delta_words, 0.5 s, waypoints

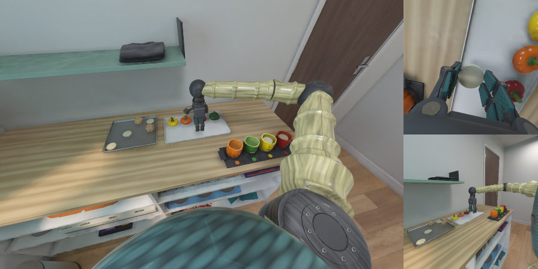R -17 536 606, 0 100 1, -18 -1 98, 50. Base. Head -29 45. Camera 1443, 0 71 70, 100 0 0

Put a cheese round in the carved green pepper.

R right 188 up 37 near 61 tipnear 1 cw 1 close 6
